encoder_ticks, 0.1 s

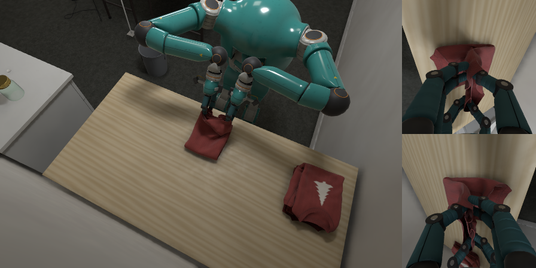R joints 121 58 -73 130 70 -90 -79, 485 -64 106, 51 5 -86, -86 4 -51, 0, tips 0 -8 144, 12 6 146, -12 7 146. L joints 123 54 -74 128 -110 90 102, 481 38 109, 51 -7 -86, 86 2 51, 0, tips 0 8 144, 12 -8 145, -12 -8 145. Torso joints 336. Base. Camera 976 135 950, -41 -18 -90, -43 90 1
3420,2711,1222,3531,2840,1019,1148,0,0,-8,144,12,6,146,-12,7,146,3449,2668,1205,3509,797,3069,3212,0,0,8,144,12,-8,145,-12,-8,145,336,0,0,2048

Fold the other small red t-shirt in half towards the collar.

3419,2706,1178,3579,2779,1023,1208,0,0,-1,141,12,1,143,-12,1,143,3442,2655,1168,3555,736,3077,3278,0,0,2,140,12,-3,143,-12,-3,144,335,0,0,2048
